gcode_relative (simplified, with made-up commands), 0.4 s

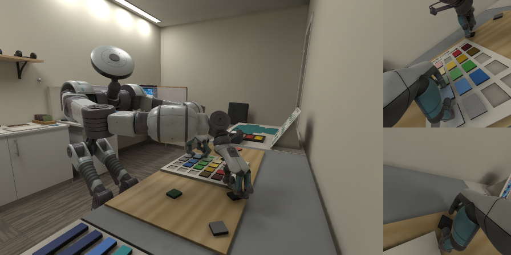R 1036 -143 26, -1 0 -100, 80 -60 -1, 27, tips 24 26 134, 25 91 136, 9 54 93. L 752 74 30, 0 0 -100, -99 -12 1, 19, tips 24 -31 133, 25 -85 135, 9 -56 78. Base. Camera 1230 -721 368, -54 82 -19, 83 55 3

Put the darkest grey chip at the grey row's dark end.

T1 G91 G1 X-0.1 Y0.1 Z-9.9 A0.0 B0.0 C0.0 S26.8
T2 G91 G1 X-0.2 Y0.5 Z-8.6 A0.0 B0.0 C0.0 S4.3
